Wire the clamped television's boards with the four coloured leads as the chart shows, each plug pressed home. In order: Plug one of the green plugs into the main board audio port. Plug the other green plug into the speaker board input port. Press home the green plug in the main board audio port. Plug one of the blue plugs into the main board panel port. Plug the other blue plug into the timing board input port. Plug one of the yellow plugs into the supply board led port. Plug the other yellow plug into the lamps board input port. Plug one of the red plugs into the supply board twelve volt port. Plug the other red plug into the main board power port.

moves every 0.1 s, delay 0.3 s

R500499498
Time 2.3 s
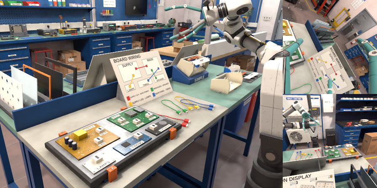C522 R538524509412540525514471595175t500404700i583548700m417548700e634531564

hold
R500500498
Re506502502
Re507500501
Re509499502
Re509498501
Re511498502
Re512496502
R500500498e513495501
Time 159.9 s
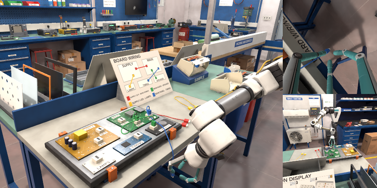C522 R540647416476584548454534418025t500481699i517509700m483510700e624551431

R500504504499500500500
R500508509498499500500
R499510512497499500500
R499511513497498500500
R498510512
R497509510498499500500
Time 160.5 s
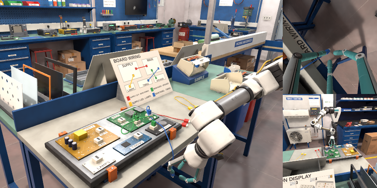C522 R540648418476585547455533417025t500481699i517509700m483510700e624551431

R496508507
R495507506
R495506505
R496504504
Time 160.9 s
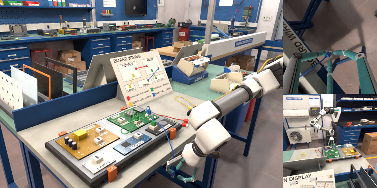C522 R539652422476586545456531416025t500481699i517509700m483510700e626550432

R497503503
hold
R499500500
hold
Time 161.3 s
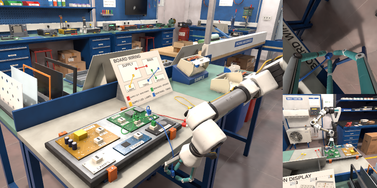C522 R538654424476587544456530415025t500481699i517509700m483510700e625551432

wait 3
R500498499
hold
hold
R499499499t500504500i495498500m505497500
hold
R499499499t500504500i496498500m505497500
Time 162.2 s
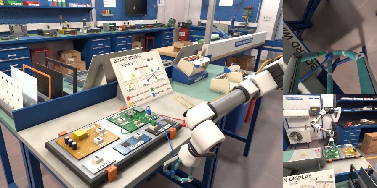C522 R537655425476587544456530415025t500481699i517509700m483510700e625551432

Rt500504500i496497500m505497500
Rt500504500i496497500m505497500
Rt500499500i495497500m501500500
Rt500506498i493496497m508495496
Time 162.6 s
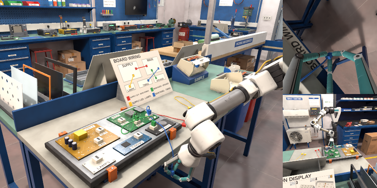C522 R537655425476587544456530415015t500485699i512507700m489507700e624551431

Rt500518493i480489490m522487489
Rt500528488i471484484m533480482
Rt500529487i468482482m535477479
Rt500528488i477487488m530472480
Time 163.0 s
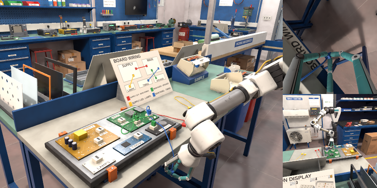C522 R537655425476587544456530415008t500487699i507504699m491506699e624551432

Ri475487485m528477482
Rt500495503i506505505m494497503
Rt500498503i504504505m497495503
Rt500501502i503503505
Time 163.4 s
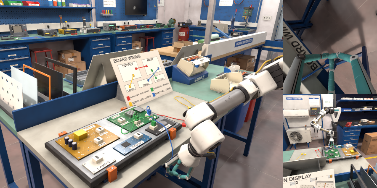C522 R537655425476587544456530415000t500493697i499498695m500506697e624551432

Rt500505500
Rt500506500m503496499
Rt500503499i495499499m505496498
Rt500501499i497499498m504497498
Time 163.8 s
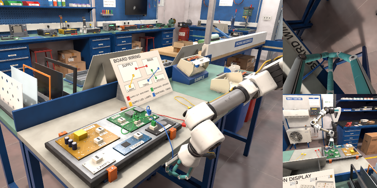C522 R537655425476587544456530415000t500491700i503500700m495505701e624551432

Rt500496499i503502498m498501498
Rt500492500i509506499m492504499
Rt500491500i511507500m490506500
hold
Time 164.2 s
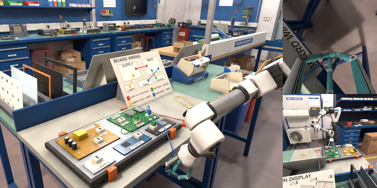C522 R537655425476587544456530415000t500492700i504501700m494503700e624551432

Rm497502500
hold
hold
hold
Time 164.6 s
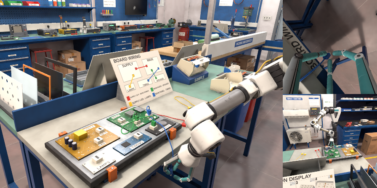C522 R537655425476587544456530415022t500482700i515508700m485509700e624551432

hold
hold
R501499498
hold
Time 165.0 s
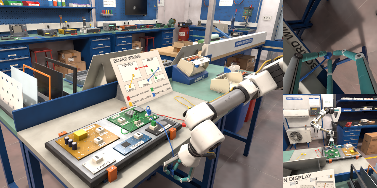C522 R537655425476587544456530415023t500482700i516509700m485509700e624551432

R502499498
hold
hold
hold
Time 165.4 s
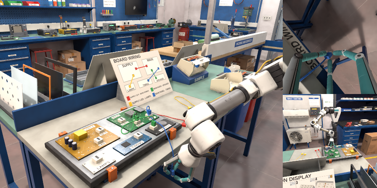C522 R537655425476587544456530415023t500482700i516509700m485509700e625551431

R500499498501503500500
R499499498501506499500
R499500498502509499500
R499500498502509499500
R500500499502507499500
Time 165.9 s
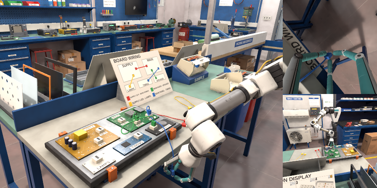C522 R537655425476586544456531416023t500482700i516509700m485509700e625551431

hold
hold
hold
hold
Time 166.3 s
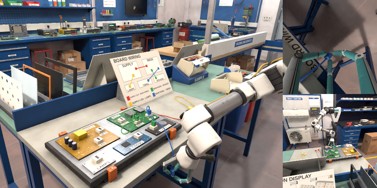C522 R537655424481586548448532421023t500482700i516509700m485509700e621554430

Rt500506500i495498500m505497500
R499499499
Ri496498500
Rt500504498i495497498m506497498
R500499499t500507497i492495497m509494496
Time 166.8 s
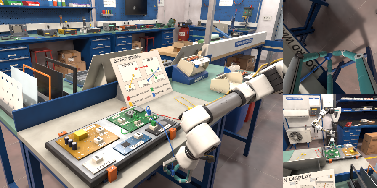C522 R537655425482586548447533422014t500487700i512507700m488507700e621554430

Rt500505498i495497498m507495497
Rt500505498i496498498m507494497
Rt500503499i499499499m504495498
hold
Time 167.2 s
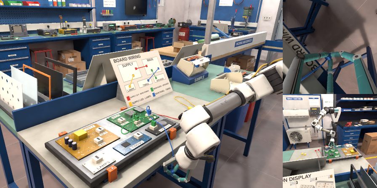C522 R537656425482586548447533422009t500489699i508505698m490507699e621554429

hold
Rt500504499i498500500m504495498
hold
hold
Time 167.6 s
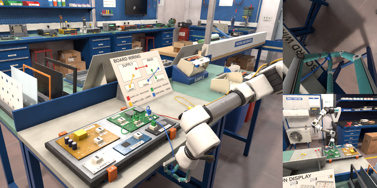C522 R537656425482586548448533422009t500488699i508505698m490507699e621554429

hold
Rt500508498i494496498m508491496
R501497498t500512496i488493495m514488493
R502496497t500512496m515488493
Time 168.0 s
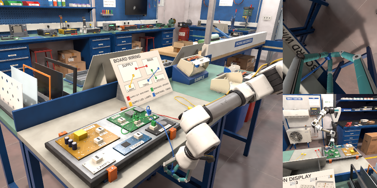C522 R537656425482586548448533422009t500488699i508505698m490507699e621554430

R503494496t500512495m515488493
R504492496
R505491495m515487493
R505489495
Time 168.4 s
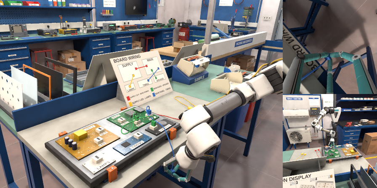C522 R538655424482586548448533422007t500489699i506504698m490506699e621554430

R506488493
R506488493
R505489494
R504492496500500500500
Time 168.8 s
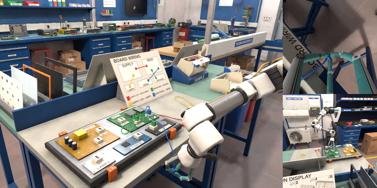C522 R539652423482586548448533422007t500489698i506504698m490506699e622553430

hold
Rt500512496i491494496m514486493
hold
hold
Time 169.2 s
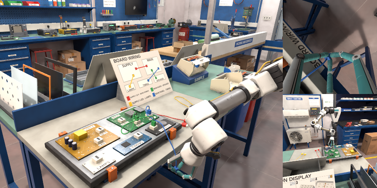C522 R541650422482586548448533421007t500489698i506504698m490506699e624552431

R500493498t500518493i484490492m521482488
R501486497500499500500t500519492i482489491m523481487
R502472497499497501500
R502459496499496501500i483490492m523480487e512477512
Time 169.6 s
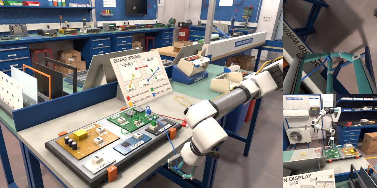C522 R541649422482586548448533421007t500489698i506504697m490506699e624552431

R500443496498495501500e512469515
R496433496498494500500
R490429498498493500500
R485431500498493501500t499522492i480488490m527478485
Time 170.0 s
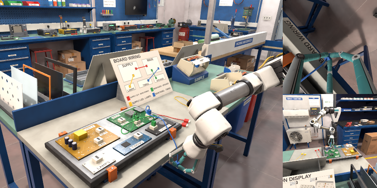C522 R541638421479586546450531419006t500489698i505503697m490505699e627546434

R479437503498493501500t499525490i476486488m530476482
R473443506498493501500t499523490i479487489m528477483
R468452508498493501500t499519493i484490493m523479487e490480508
R464460510498493501500t499519493i485491493
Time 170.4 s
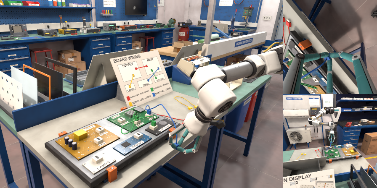C522 R538618421476587543456529415005t500490698i505503697m490505699e628539437

R461469513498493501500t499519493
R460476514498493502500t499520493
R460484516498493502500
R461491516498493502500
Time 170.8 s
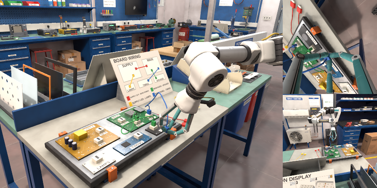C522 R527603423472588538462527411005t500489698i505503697m490505699e625532440

R464498517499493502500
R468504516499493502500
R474511514499494502500
R480516511499495502500t499520492i486491493m524479486
